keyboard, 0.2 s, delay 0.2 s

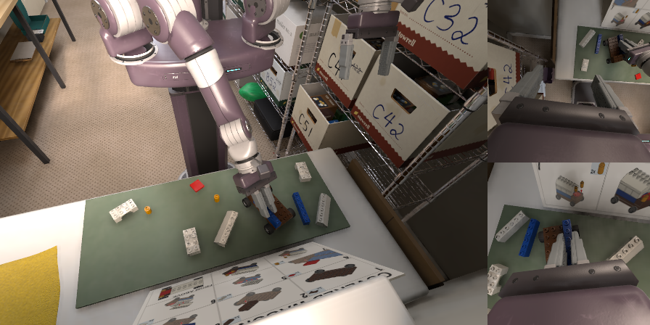R 91 579 301, 40 74 -54, -80 0 -60, 14. L 305 317 537, 10 91 -41, -98 2 -20, 94. Base. Camera 645, 4 79 62, 100 -5 0

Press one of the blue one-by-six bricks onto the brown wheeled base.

R> x14
